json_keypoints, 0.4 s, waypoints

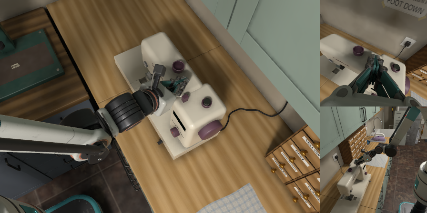R 711 106 302, 80 25 -55, 30 -95 0, 0. Camera 444 -221 1016, 22 37 -90, 87 -49 1
{"arm": {"points": [615.4, 75.8, 367.4, 708.5, 115.1, 301.9, 714.4, 96.0, 301.9]}}

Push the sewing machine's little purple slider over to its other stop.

{"arm": {"points": [614.9, 72.9, 368.4, 707.8, 112.3, 302.7, 713.8, 93.0, 302.8]}}
